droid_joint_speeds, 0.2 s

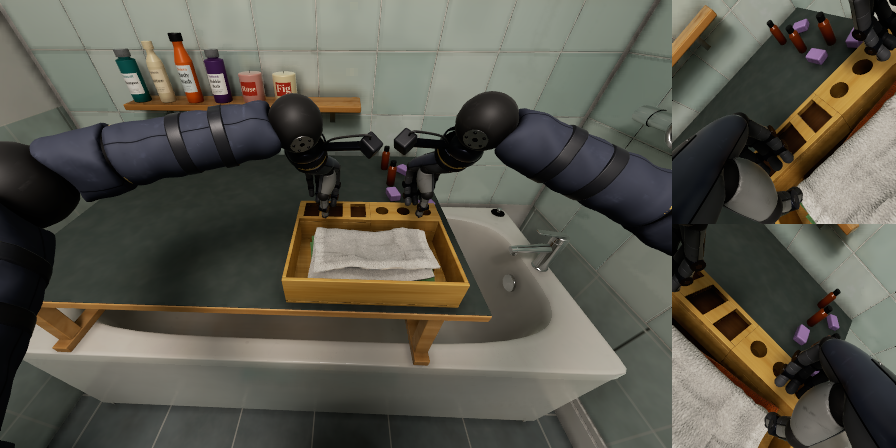R joints 93 45 -74 104 71 -84 48, 569 -167 149, -6 0 -100, 98 17 -5, 28, tips 15 25 125, 21 69 126, 4 69 125, -12 69 122, -28 71 109. L joints 104 24 -90 96 74 -77 61, 569 16 147, -5 1 -100, -97 23 5, 26, tips 14 -26 124, 21 -68 125, 4 -68 125, -13 -68 122, -28 -70 109. Torso joints 542. Base. Head 0 40. Camera 135 0 463, 76 0 -64, 0 -100 0

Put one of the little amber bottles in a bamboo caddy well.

[0.10, -0.06, 0.06, -0.13, 0.09, -0.10, -0.08, 0.68, 0.000, -0.005, 0.000, 0.000, 0.000, 0.000, 0.000, 0.005, 0.000, 0.000, 0.005, 0.000, 0.000, 0.005, 0.000, 0.08, -0.04, 0.08, -0.11, 0.10, -0.08, -0.10, 0.72, 0.000, 0.000, 0.000, 0.000, 0.000, 0.000, 0.000, 0.000, 0.000, 0.000, 0.000, 0.000, 0.000, 0.000, 0.000, 0.000, 0.000, 0.000, 0.00, 0.00, 0.00]
